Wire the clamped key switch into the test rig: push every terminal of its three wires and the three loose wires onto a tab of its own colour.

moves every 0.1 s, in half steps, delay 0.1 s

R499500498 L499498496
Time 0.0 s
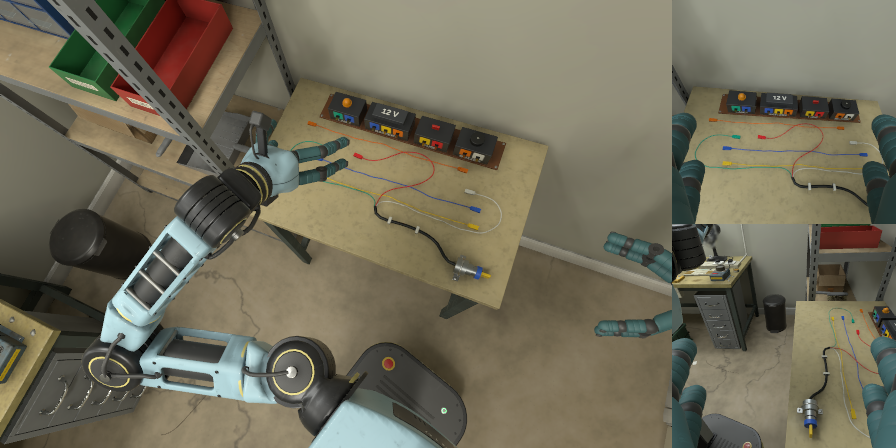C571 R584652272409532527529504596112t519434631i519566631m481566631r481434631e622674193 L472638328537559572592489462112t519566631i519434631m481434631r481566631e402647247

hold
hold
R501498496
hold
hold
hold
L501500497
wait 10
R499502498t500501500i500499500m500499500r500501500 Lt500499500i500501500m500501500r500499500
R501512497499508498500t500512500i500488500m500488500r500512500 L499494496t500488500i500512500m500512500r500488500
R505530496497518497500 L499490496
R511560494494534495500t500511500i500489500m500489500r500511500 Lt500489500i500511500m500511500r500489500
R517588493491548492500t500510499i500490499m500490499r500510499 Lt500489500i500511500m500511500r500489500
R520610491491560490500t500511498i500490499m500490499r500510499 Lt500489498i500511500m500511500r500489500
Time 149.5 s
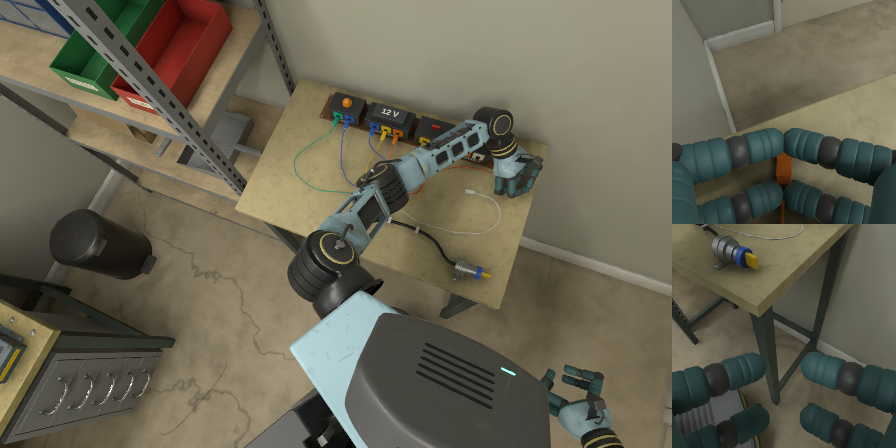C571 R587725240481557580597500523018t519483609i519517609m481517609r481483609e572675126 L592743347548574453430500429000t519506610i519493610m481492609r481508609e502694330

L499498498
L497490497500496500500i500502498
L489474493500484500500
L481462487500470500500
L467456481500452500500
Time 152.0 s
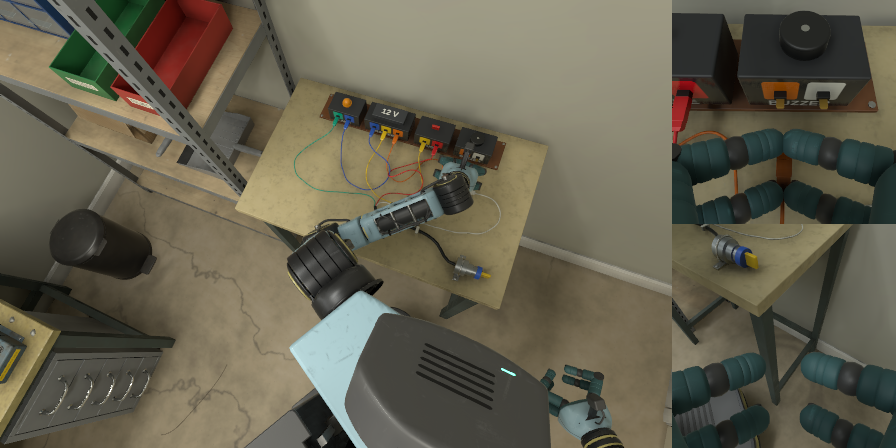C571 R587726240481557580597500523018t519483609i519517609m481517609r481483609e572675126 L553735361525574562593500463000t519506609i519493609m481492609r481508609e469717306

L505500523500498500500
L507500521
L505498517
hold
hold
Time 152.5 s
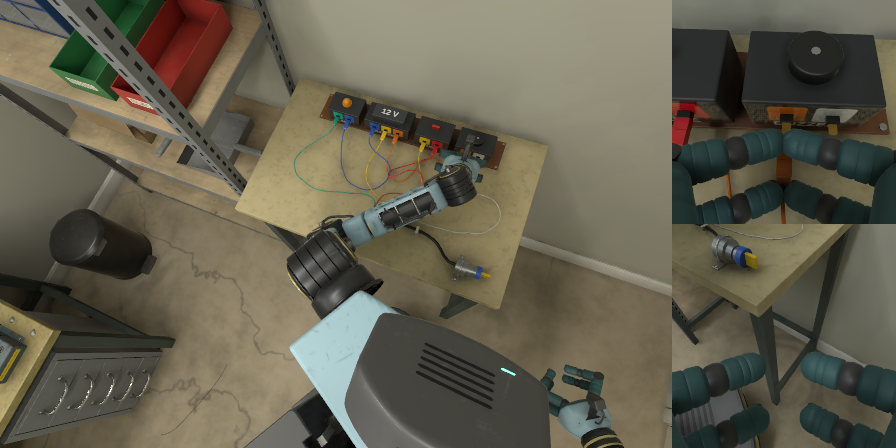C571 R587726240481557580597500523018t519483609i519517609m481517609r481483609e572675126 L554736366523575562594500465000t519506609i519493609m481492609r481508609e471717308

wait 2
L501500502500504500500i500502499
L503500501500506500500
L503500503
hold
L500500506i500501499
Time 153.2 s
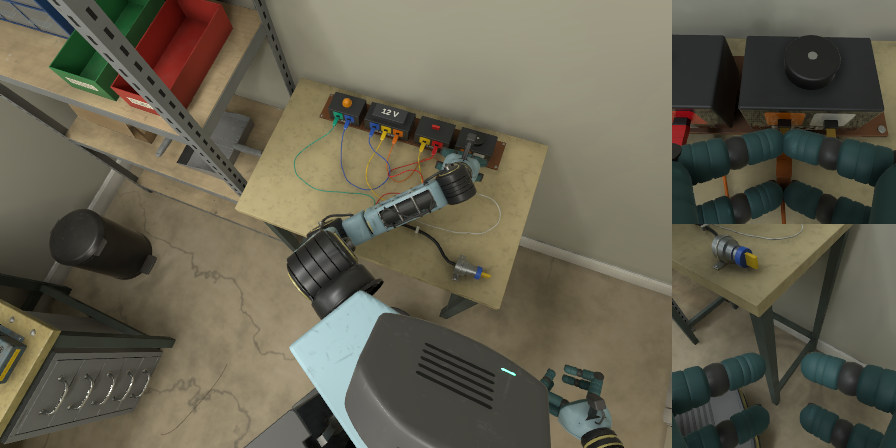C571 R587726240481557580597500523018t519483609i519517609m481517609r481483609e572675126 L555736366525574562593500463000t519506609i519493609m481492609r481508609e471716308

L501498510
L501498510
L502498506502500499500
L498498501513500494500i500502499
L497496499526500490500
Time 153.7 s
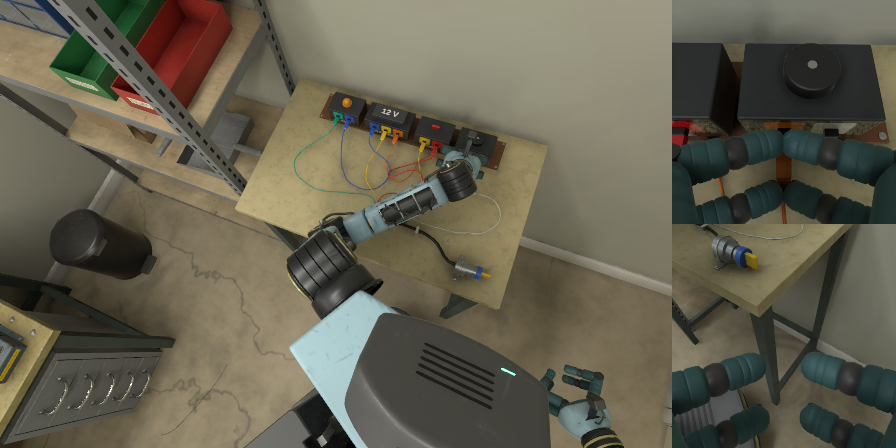C571 R587726240481557580597500523018t519483609i519517609m481517609r481483609e572675126 L555736368525574562593500462000t519506609i519493609m481492609r481508609e472716309

L497496497537500484500
L497494497541500483500
L496494495541502483500e461502477
L496494495541502483500
L496494495541500483500e474506464
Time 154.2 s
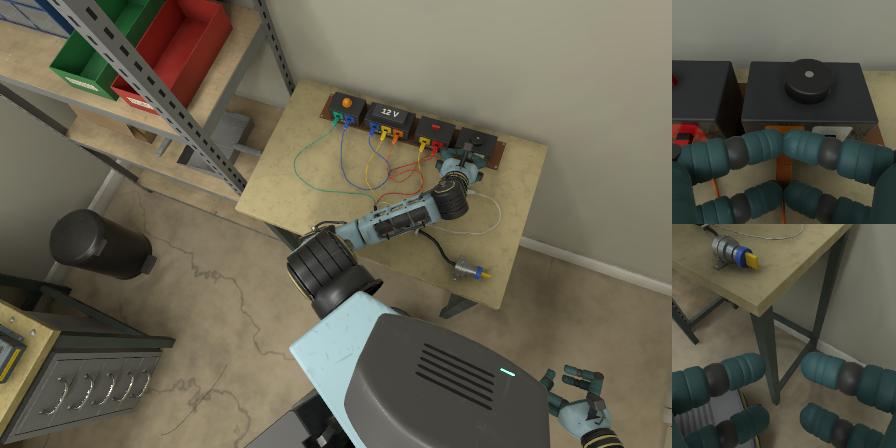C571 R587725240481557580597500523018t519483609i519517609m481517609r481483609e572675126 L555734368531556577593500462000t519506609i519493609m481492609r481508609e466717305

L499496496539500484500e484512450
L500496500530500488500e498514454
L502498508e508512466
L506500519e518510478
L509500529e523506493
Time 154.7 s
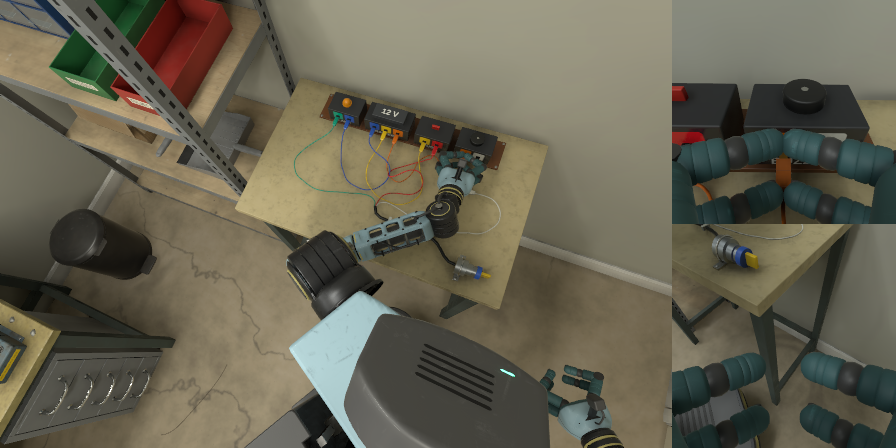C571 R587726240481557580597500523018t519483609i519517609m481517609r481483609e572675126 L555733368536533587593500462000t519506609i519493609m481492609r481508609e463719297

L510500531r500498499
L509500529
L508502525
L504502520m500502501
L500504508i500501499
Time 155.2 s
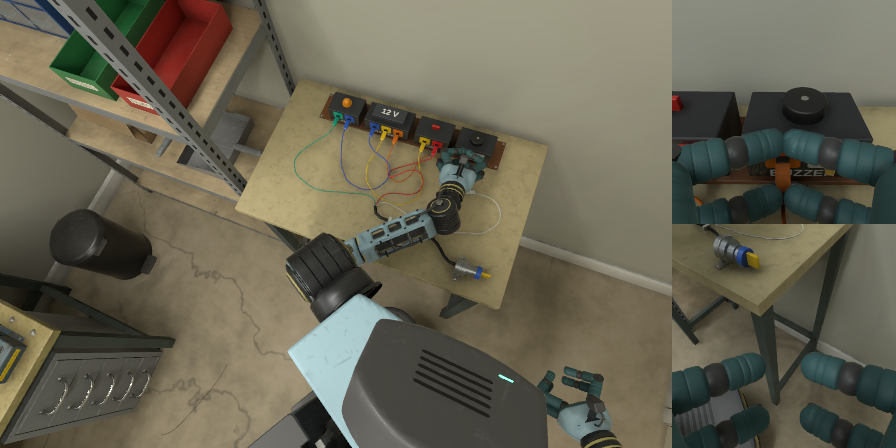C571 R587725239482557580597500523018t519483609i519517609m481517609r481483609e572675126 L556733370536533587593500462000t519506609i519493609m481492606r481508606e465720296

L497504497
L494504489
L492504488
L494502487
Li500502499
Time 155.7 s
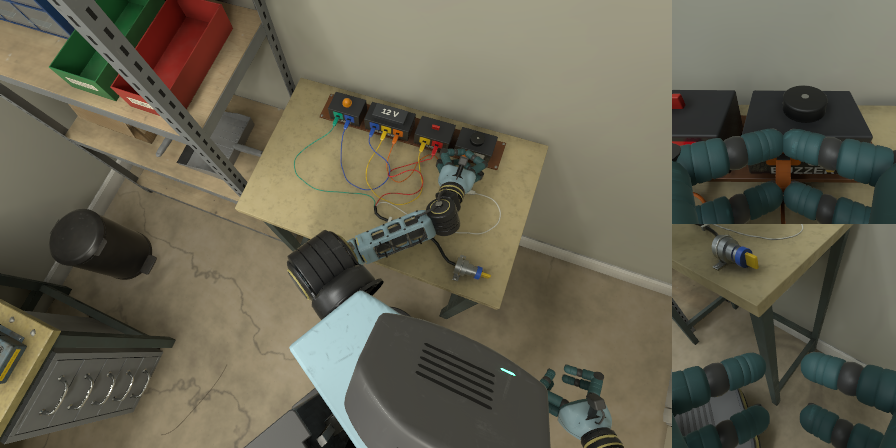C571 R587726240481557580597500523018t519483609i519517609m481517609r481483609e572675126 L556733369536532588593500462000t519506608i519493608m481492608r481508608e465720294

hold
L497500499
hold
hold
Lt500500499i500501500m500500499r500500499
L499500503t500504500i500497500m500496500r500504500
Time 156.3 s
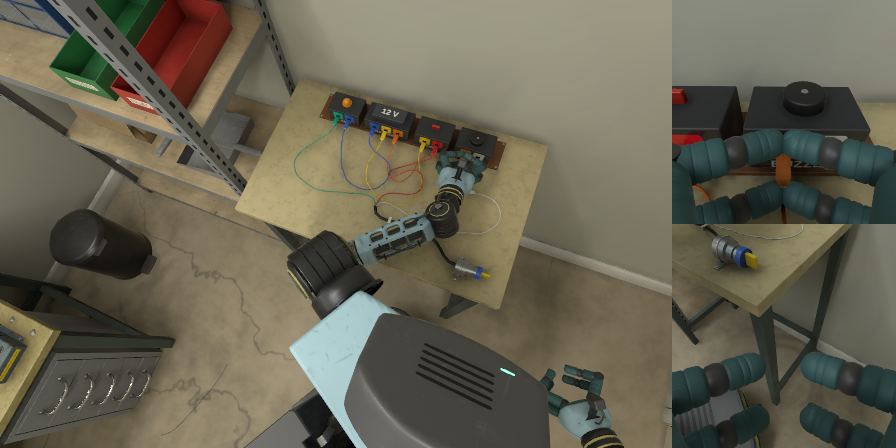C571 R587726240481557580597500523018t519483609i519517609m481517609r481483609e572675126 L555733368536532588593500462000t519506608i519493608m481492608r481507608e464720294

Lt500509501i500492501m500492501r500509501
L498498501498500501500t500510501i500490500m500491501r500510501
L496494495494502502500
L494486487485504507500
L490476476474512512500
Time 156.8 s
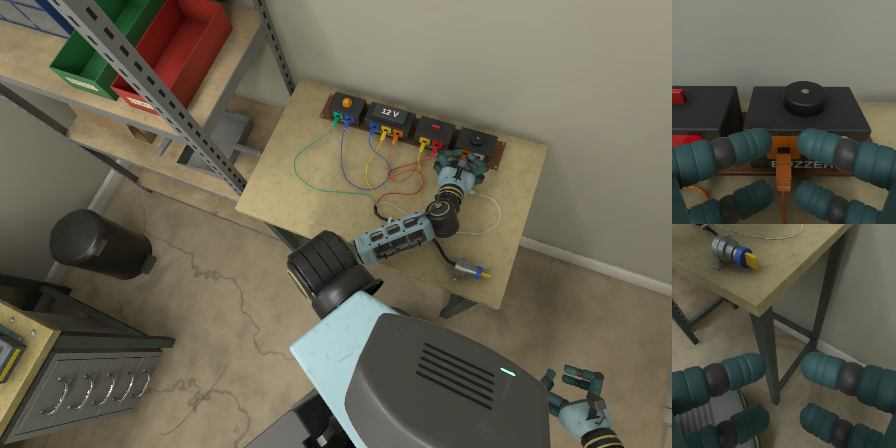C571 R587726240481557580597500523018t519483609i519517609m481517609r481483609e572675126 L555733368536533587593500462015t519516609i519485609m481485609r481516609e464720294

L487468464464522518500e477486533
L482466449462536520500e455476544
L480470435468550518500e433466548
L478482425479564513500
L479490419488572508500
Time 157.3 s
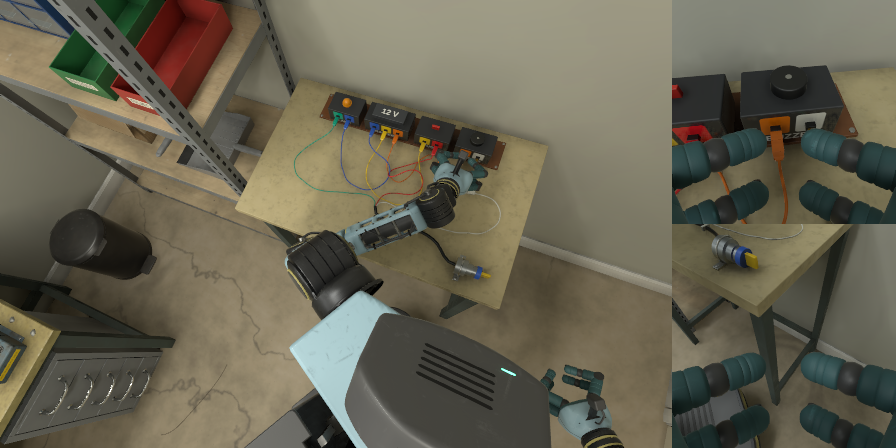C571 R587726240481557580597500523018t519483609i519517609m481517609r481483609e572675126 L553728360544555571585501447018t519517609i519483609m481483609r481517609e457717300

L480500418494576502500
L480506418497578499500e390402549
L481510420499578498500e400384563
L479510421499578498500e416364579
L472508419499578498500e436342591
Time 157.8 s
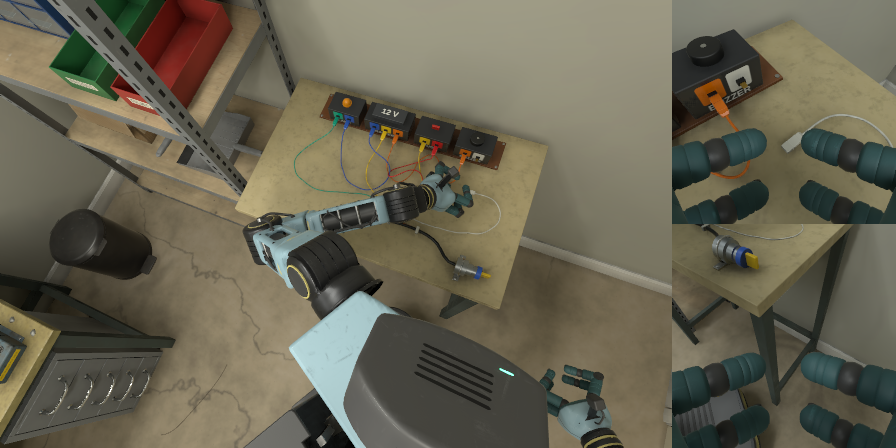C571 R587725240481557580597500523018t519483609i519517609m481517609r481483609e572675126 L549728343571559538547500412018t519517609i519483609m481483609r481517609e435701308

L467502414499578498500e462326598
L465496408497574497500e486334588
L468490405497570497500e500368565
L468486405497566499500e495428525
L465480402499566498500e483484485
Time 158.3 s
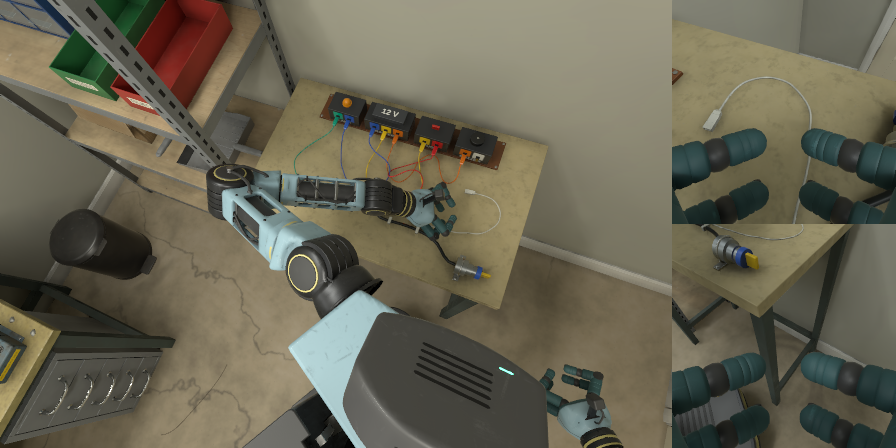C571 R587725240481557580597500523018t519483609i519517609m481517609r481483609e572675126 L543729325581559496496500400018t519517609i519483609m481483609r481517609e427670325

L465478408501562496500e475522460
L471478421498552494500e478536457
L481484445498536494500e485532467
Le494522481
hold
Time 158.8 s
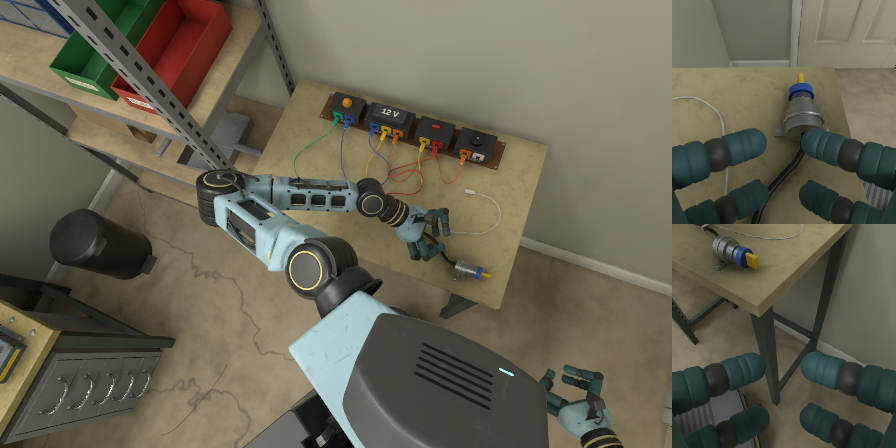C571 R587725240482557580597500523018t519483609i519517609m481517609r481483609e572674126 L537725307574557466458500409018t519517609i519483609m481483609r481517609e423671319

L497500497
hold
hold
B500500501
B500500507
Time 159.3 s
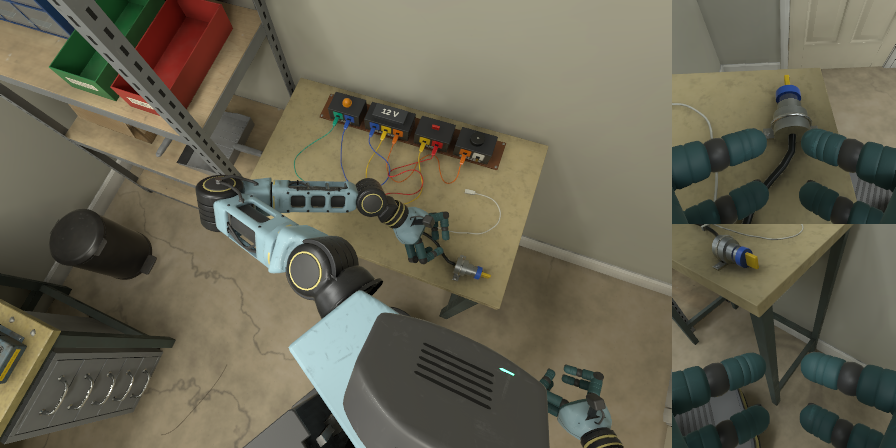C571 R587725240482557580597500523018t519483609i519517609m481517609r481483609e572674126 L536725306574557463455500411018t519517609i519483609m481483609r481517609e422673318

B500501520
B500501534
B501501547
B501501558
B501501567
